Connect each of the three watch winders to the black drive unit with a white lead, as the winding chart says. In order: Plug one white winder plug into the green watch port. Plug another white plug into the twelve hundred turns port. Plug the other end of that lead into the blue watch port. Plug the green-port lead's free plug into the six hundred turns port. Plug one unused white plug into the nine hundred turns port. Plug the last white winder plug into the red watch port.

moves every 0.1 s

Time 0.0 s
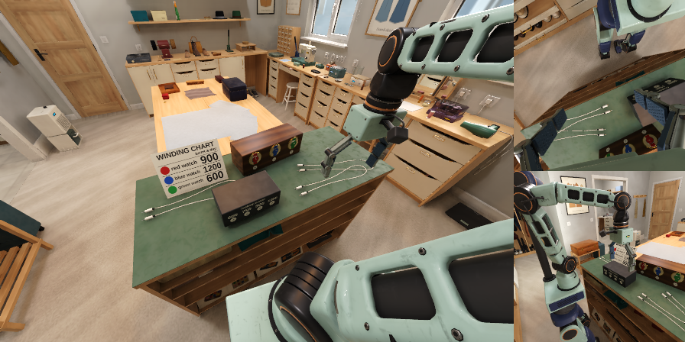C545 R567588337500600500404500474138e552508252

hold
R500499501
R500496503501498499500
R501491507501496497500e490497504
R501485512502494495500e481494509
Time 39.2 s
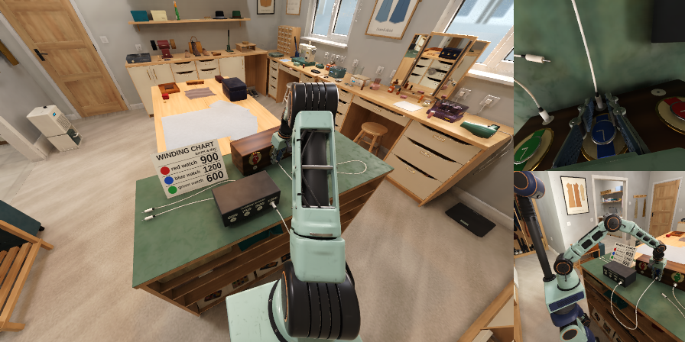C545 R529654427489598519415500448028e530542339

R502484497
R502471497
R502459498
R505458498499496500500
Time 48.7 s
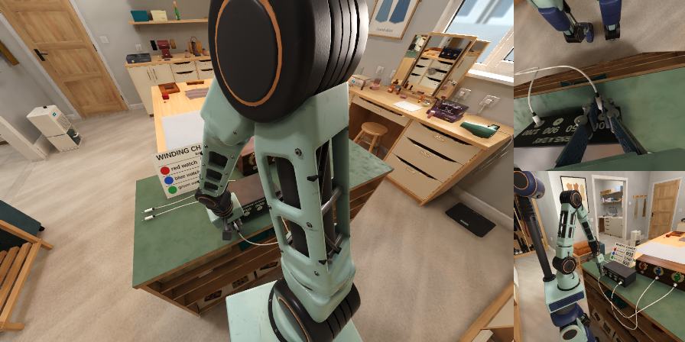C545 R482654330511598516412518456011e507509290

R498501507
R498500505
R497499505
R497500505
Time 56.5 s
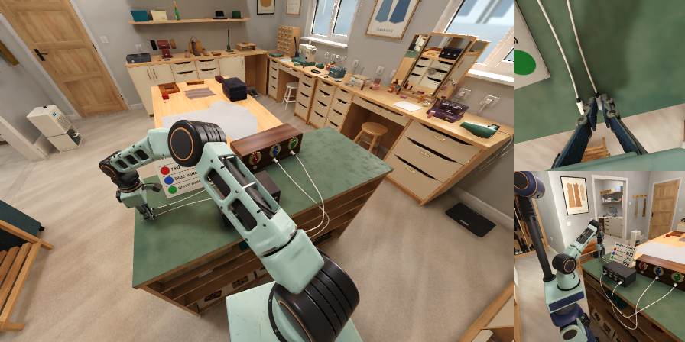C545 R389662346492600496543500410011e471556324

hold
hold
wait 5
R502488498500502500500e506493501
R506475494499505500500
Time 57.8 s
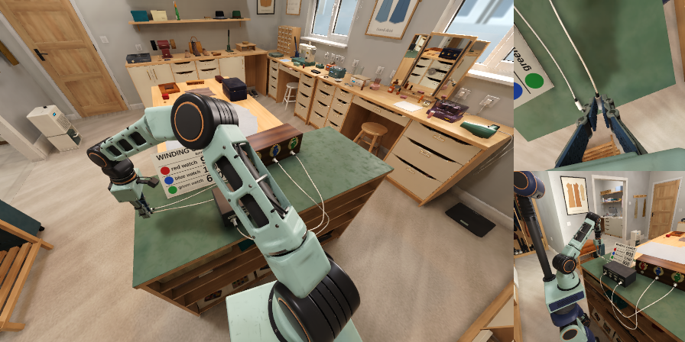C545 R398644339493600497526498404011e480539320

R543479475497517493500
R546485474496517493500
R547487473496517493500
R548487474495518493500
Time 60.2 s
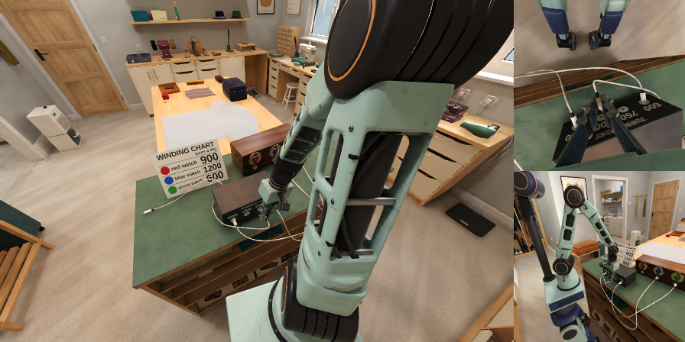C545 R511651340481598498412482455011e531509295

R501512505
hold
hold
hold
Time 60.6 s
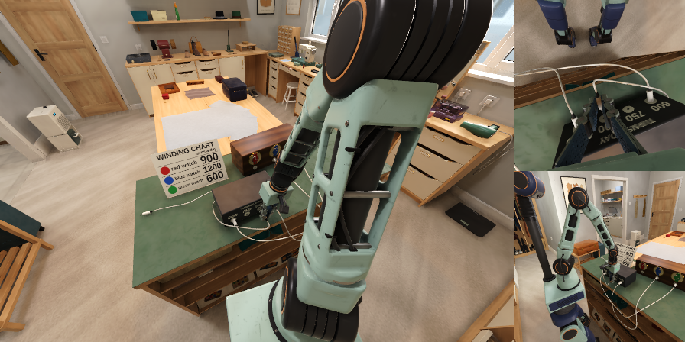C545 R511654342480598500412482457011e532510298

hold
hold
hold
hold
hold
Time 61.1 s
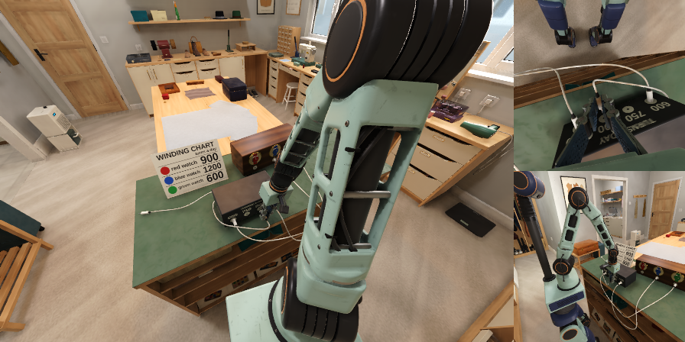C545 R511654342480598500412482456011e532510298

R498500505
R497500509501499500500
R497500508
R497500506
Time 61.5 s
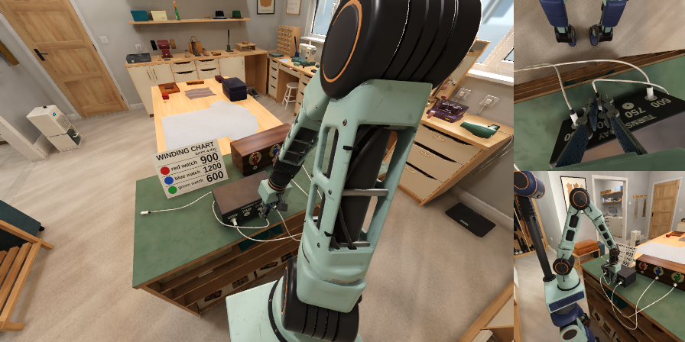C545 R510654344480598500412483455011e531511299

R497500506
R497500505
hold
R498500503
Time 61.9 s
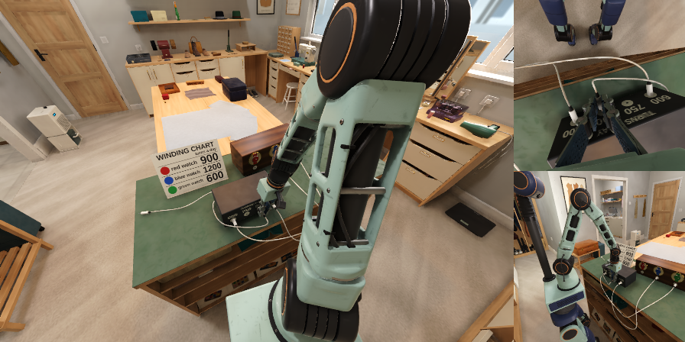C545 R509654346480598500412483456011e531511301

hold
hold
R497500506
R495500510
R494500511
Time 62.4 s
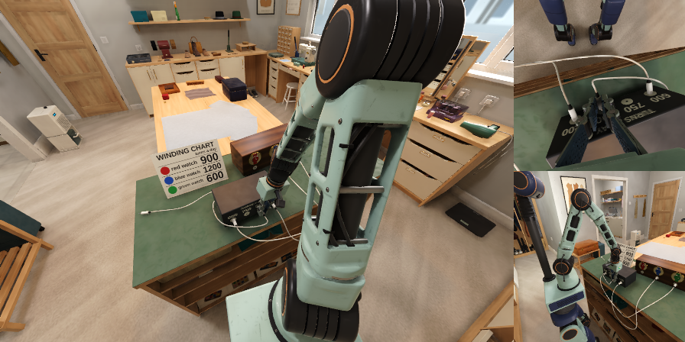C544 R508654347481598500412482456011e530511302

R494500512
hold
R496500508
hold
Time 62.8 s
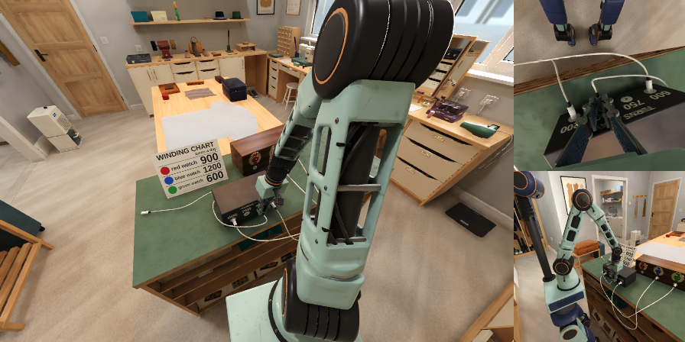C544 R508654349481598499412482456011e530512303

hold
R498500505
R499500502
R500500500
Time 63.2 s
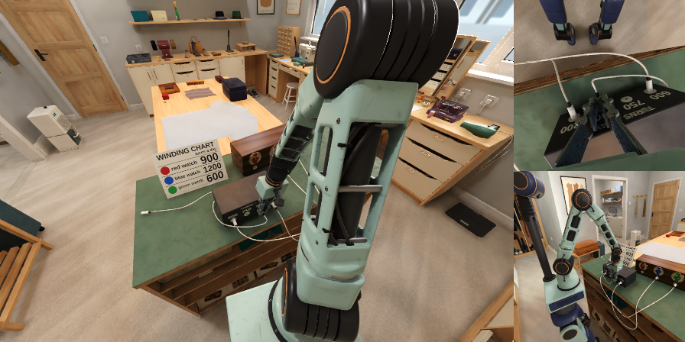C544 R508654348481598500412483456011e530512302

R501500499
hold
hold
hold
R501500499500500500517
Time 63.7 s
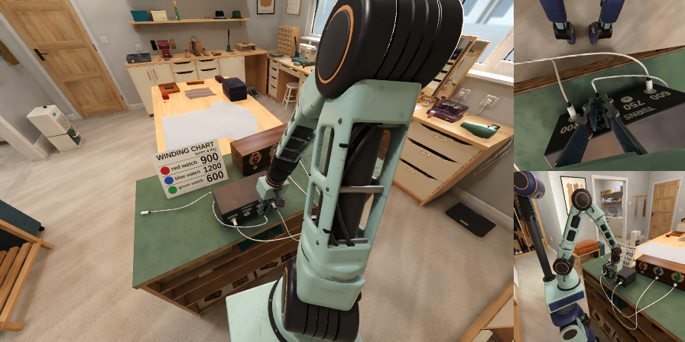C545 R508654348480598501412483455011e531511301

hold
hold
hold
hold
hold
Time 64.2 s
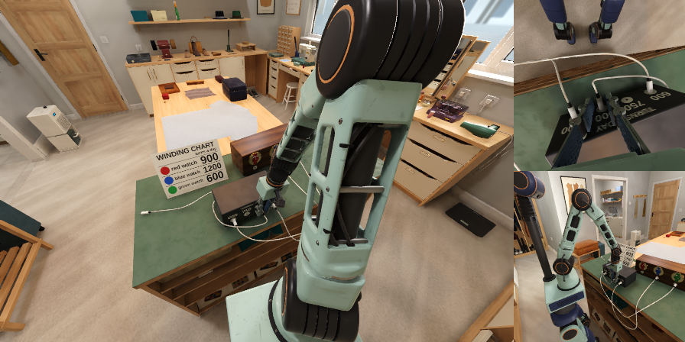C545 R508654348480598501412483455028e531511301

R501494500
R503483499
R504469499499500500500
R503458500498500500500
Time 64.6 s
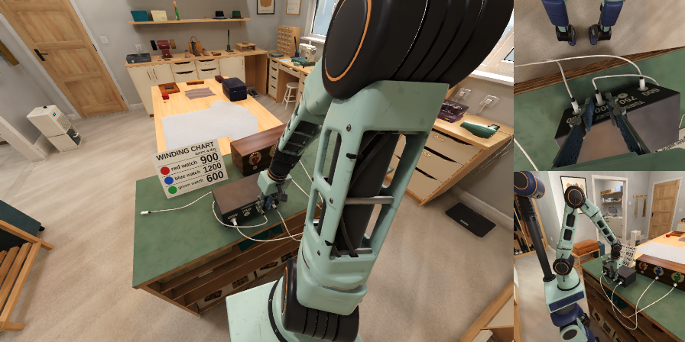C545 R510645347480598500412482456028e530509294

R500451501497500500500
R497448501496499500500
R487453501496496499500
R472462502497492499500
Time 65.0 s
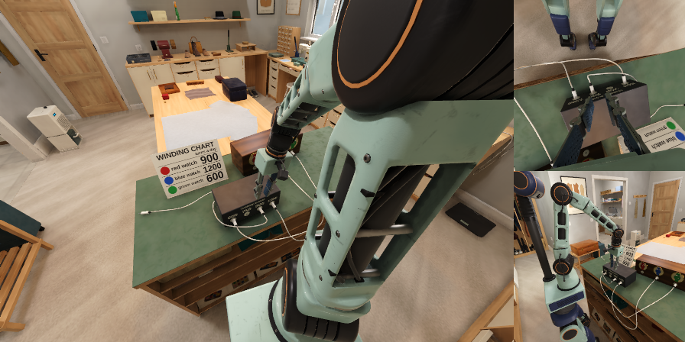C545 R506624348481598495414481453028e527505281

R458475502499488499500
R450488501500487499500
R447498501501486499500
R447505501502486500500
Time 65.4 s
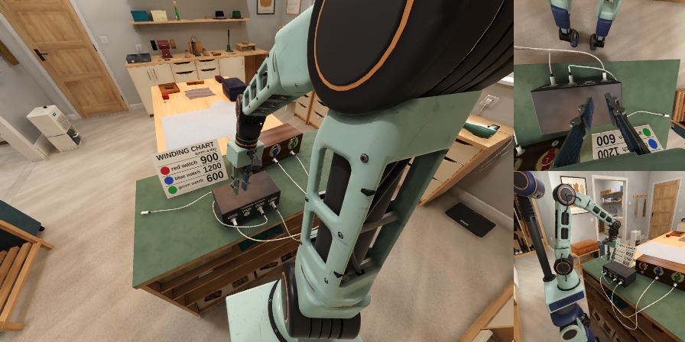C545 R485619348485599492425483436028e524505283

R446508501503486500500
R447509501503487500500
R447509501503487501500
R447509501503487501500e487511527
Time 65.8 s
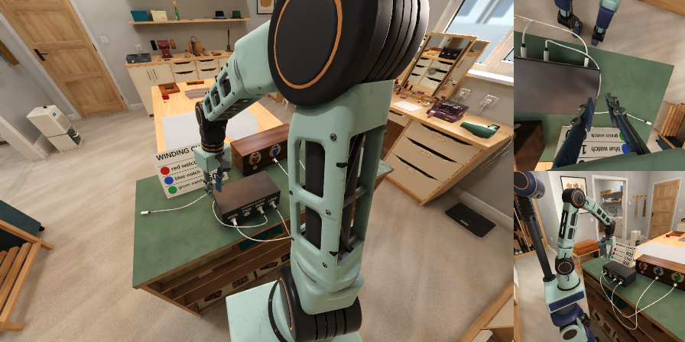C545 R464623349487599493437486423028e518509293

R448509501503487501500
R448509501503486501500
R447509501503486501500
R448509501503487501500
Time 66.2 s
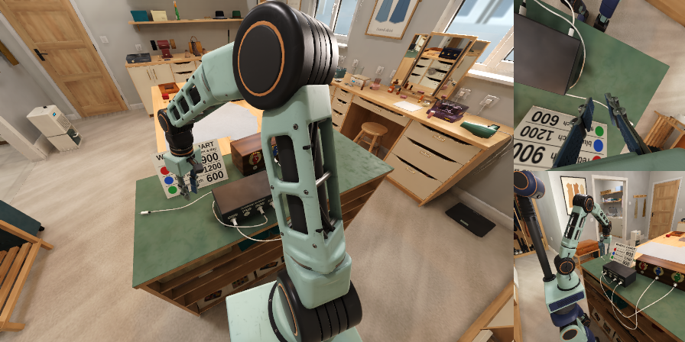C545 R441627349488599494454489412028e509515305

R448509501503487502500
R448509501504486502500
R448509501504486502500
R447509501503486502500
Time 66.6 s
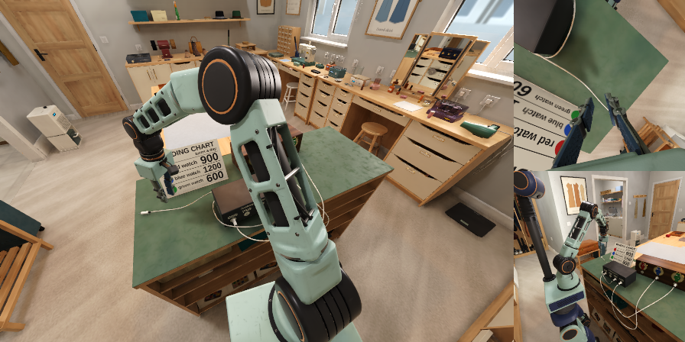C545 R415631350488599496477493403028e496525314

R449510502503487502500
R449511501503487502500
R450513501503487502500
R452516502503486503500
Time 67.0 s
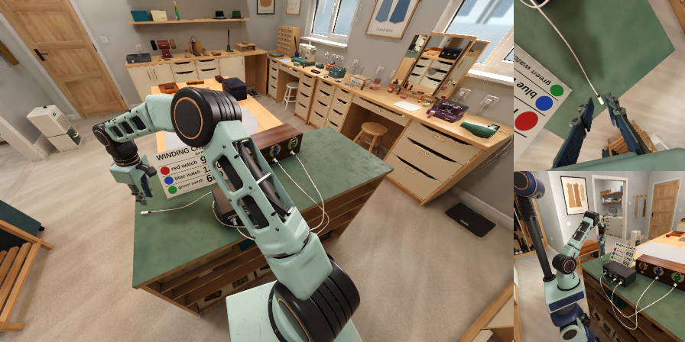C545 R396635350487599497494496400028e480538319

R457520502503487503500
R464525501502488502500
R474528501502490502500
R488526501502494502500
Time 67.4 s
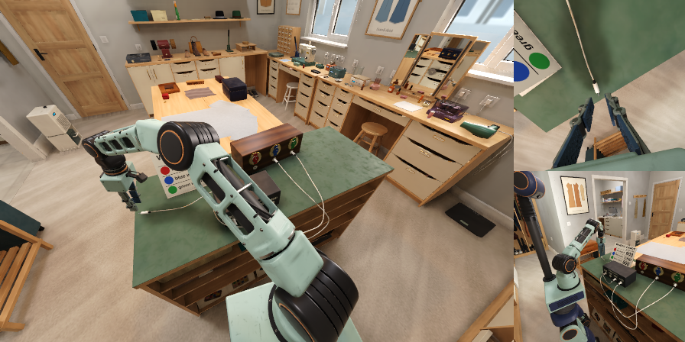C545 R380646350486599497513499401028e468554320

R497516501
R500506501501499501500
hold
hold
hold
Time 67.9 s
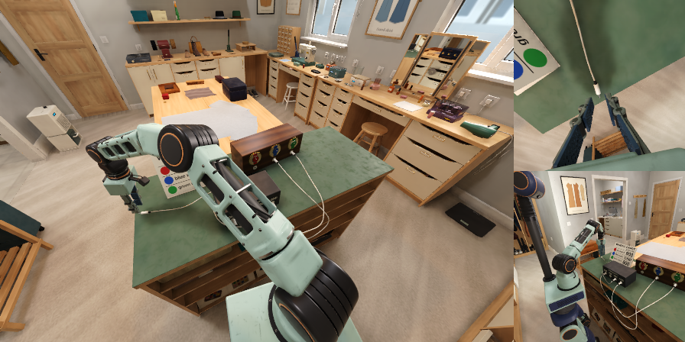C545 R379650351485599498515500401028e467555321

hold
R503507501
R507515502499501501500
R507518502
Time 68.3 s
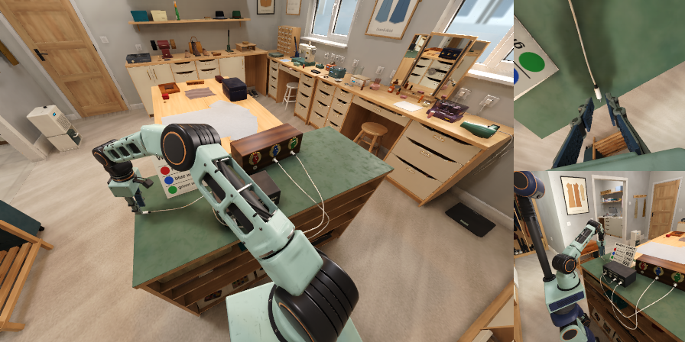C545 R381654351484599497514500401028e468555322

R505516501
R503513500
R501511500500501500500
R500509501
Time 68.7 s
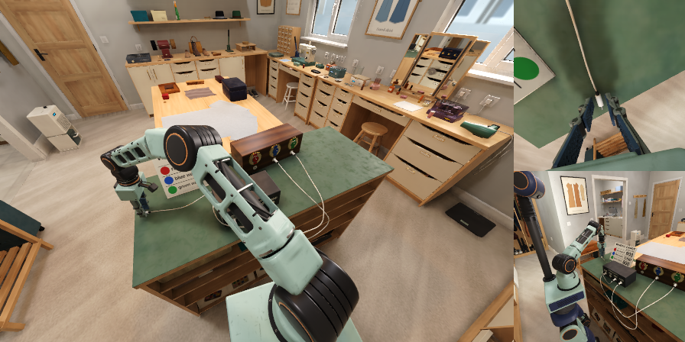C545 R382660352484599497514500401028e468557323

R500508500
R500504500
hold
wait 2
R500501500500500500472
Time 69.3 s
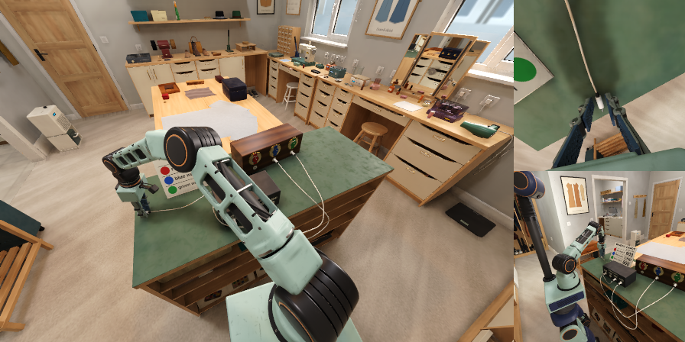C545 R382661352484599498513500401028e468558323

hold
hold
R500500499
hold
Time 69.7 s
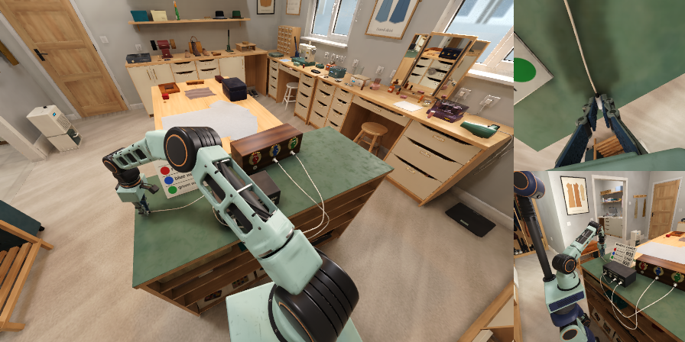C545 R382662352484599498514500401012e468558323

hold
hold
hold
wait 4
R500488500
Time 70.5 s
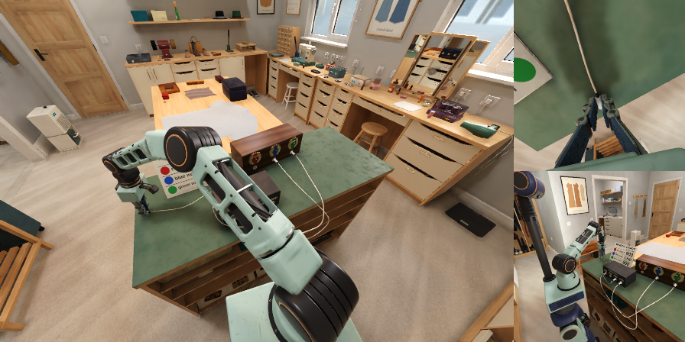C545 R382661351484599498514500401011e468558323

R502475501500502500500
R512465505500505500500
R523461510500508499500
R534463516500510499500
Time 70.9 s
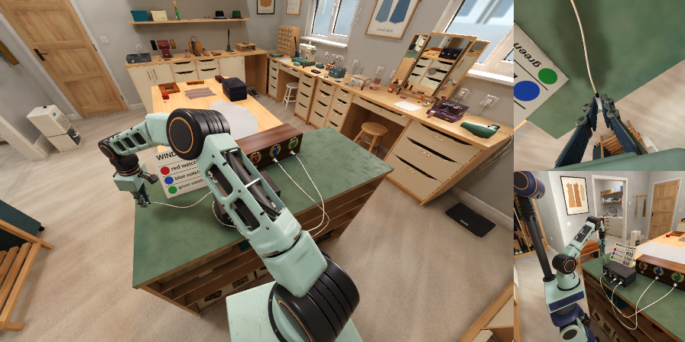C545 R389646355484599500504500400011e474548322

R540470518499511499500
R544477519499512500500e534473502
R546480520499512499500
R547483520500512499500
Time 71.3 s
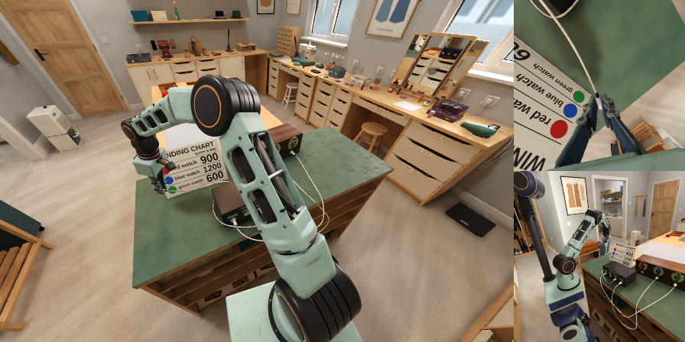C545 R408635363484599502486500401011e488535321

R547485521500512499500
R548486522500512499500
R548486521499512499500
R548485521499513499500
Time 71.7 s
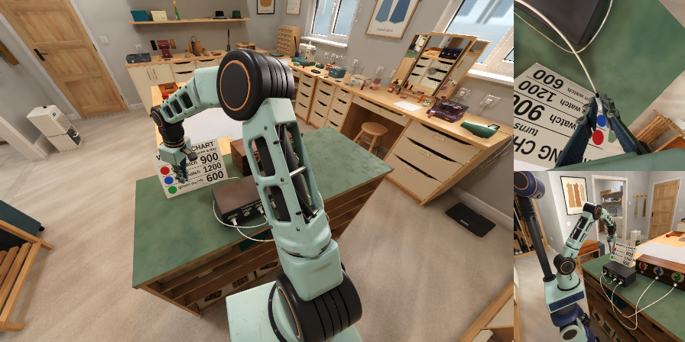C545 R429629372485599505468500405011e501526318

R548485521500513500500
R548485521500512500500
R548485521500512499500
R546486521499512499500
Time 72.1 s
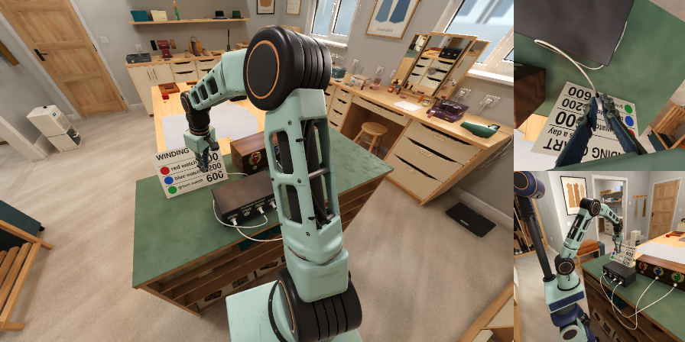C545 R450622381486599508451500413011e511520314

R547486521500512499500
R547486521500512499500
R547485520500512500500
R547486521500512500500
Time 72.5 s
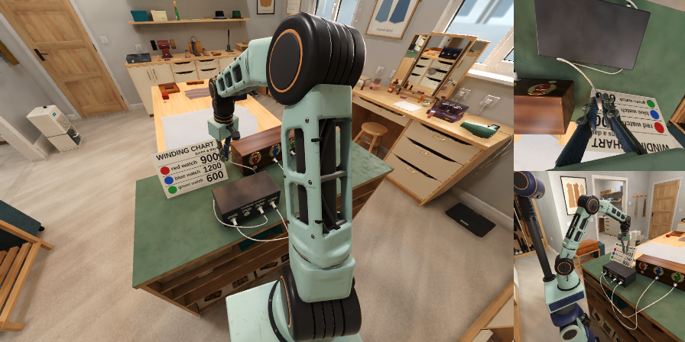C545 R468617389487599510437500422011e519517311

R548486521500512499500
R547490521500512499500
R546494521500512500500
R545504520500512500500
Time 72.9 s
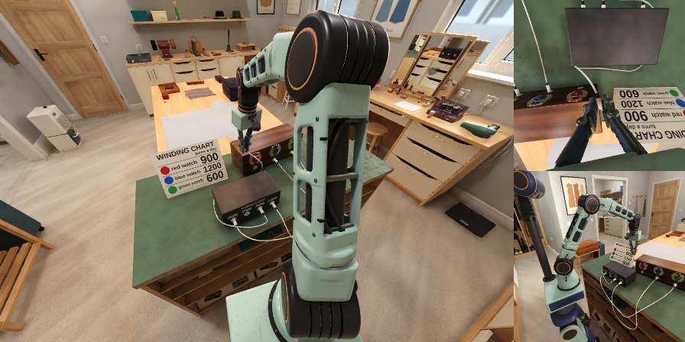C545 R492612399490599512423500436011e524516311

R540514518500511499500
R532526514500509499500
R522534510500506500500
R514538506
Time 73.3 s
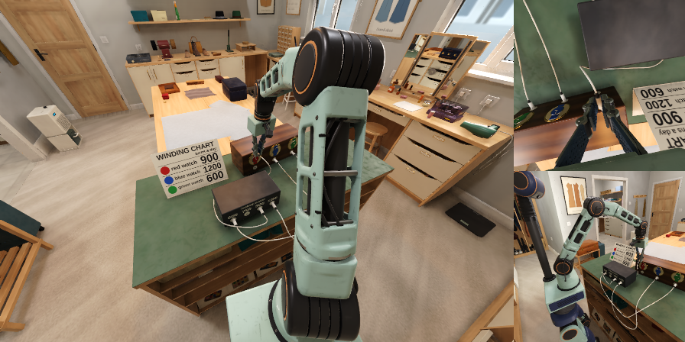C545 R504625405491599512416499446011e528520317

R508538504501502500500
R503537501
R501538500
R500537500e502513515
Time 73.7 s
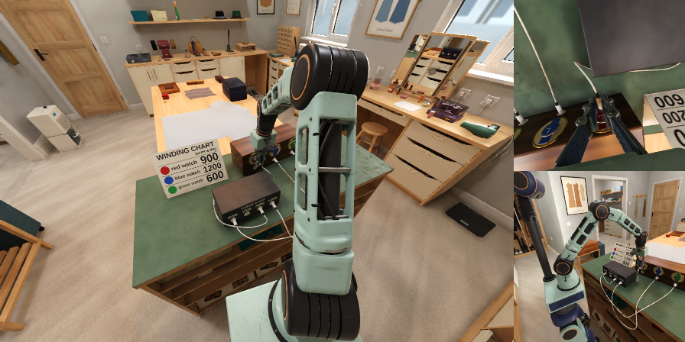C545 R506641405492599513415500447011e528525323

R500536500e502514515
R500530500e500512513
R500523500e499509510
R500512500e500505505
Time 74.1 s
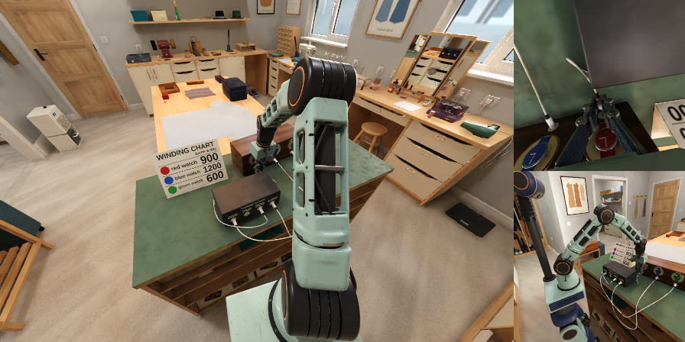C545 R506653405492599513415500447011e529530329

Re500501501
hold
hold
hold
R498501503
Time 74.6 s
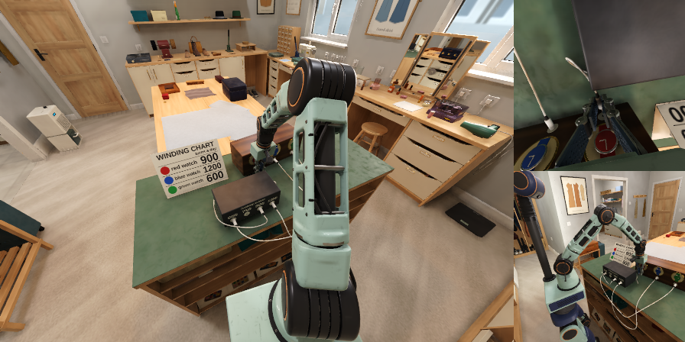C545 R506654405492599513415500447011e529530329

R497501506501501500500
R497501507
R497500505
R497500504
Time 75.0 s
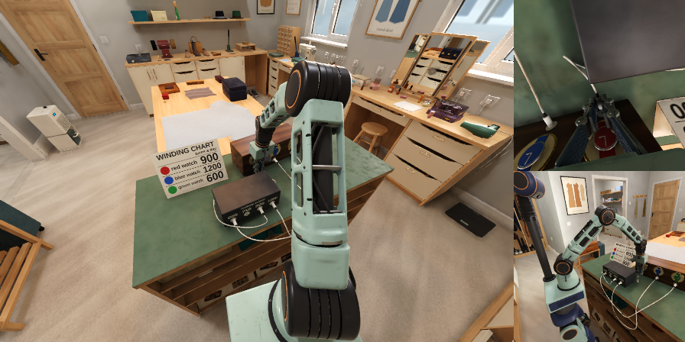C545 R504654408492599514415500448011e528532330

R498500505
R498500504501500501500
hold
hold
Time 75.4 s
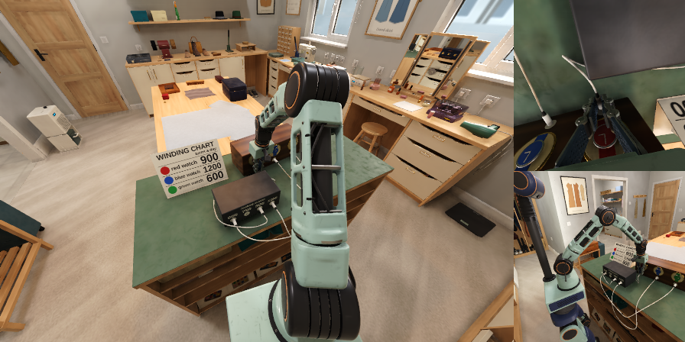C545 R504654409491599514415500448011e528532331

R496500505
R494500508
R493500511
R493500511
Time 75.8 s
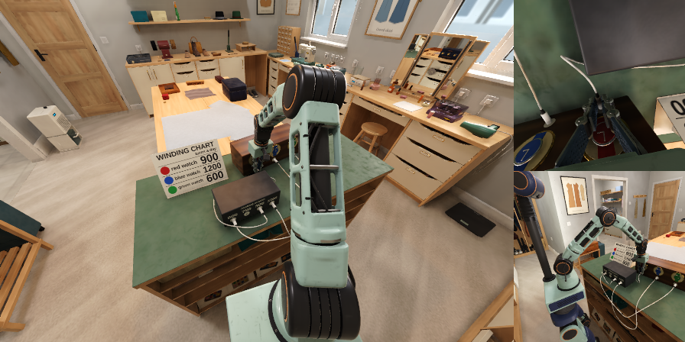C544 R503654410492599513415500448011e527534333

hold
hold
hold
R497500504
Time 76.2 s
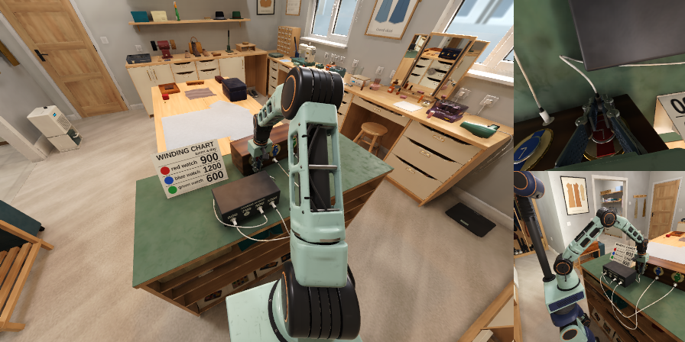C544 R502654411492599513415500448011e526534333

R498500501
R500500500
R501500498
hold
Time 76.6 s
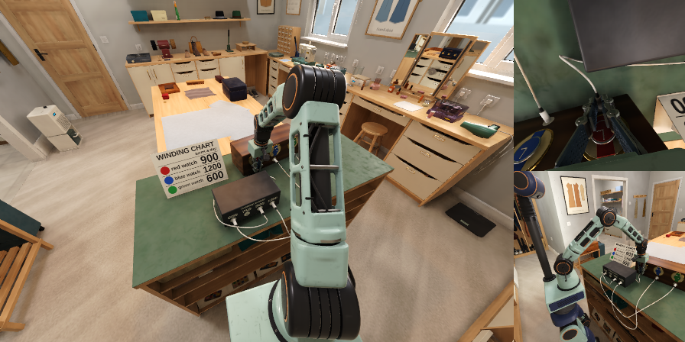C545 R503654411491599515415500448011e527533332

hold
hold
R500500498499500500517
hold
hold
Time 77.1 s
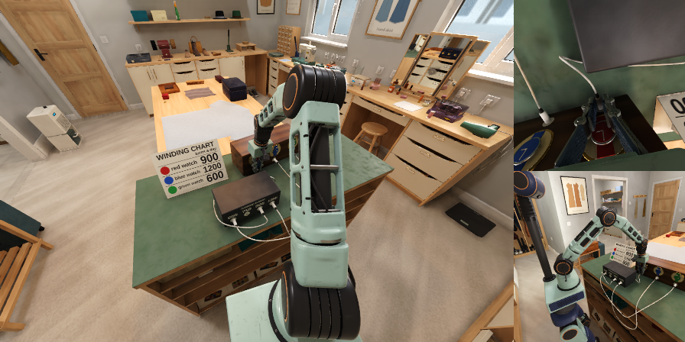C545 R503654410491599514415500448014e527533332

hold
R501500500
hold
R501494499
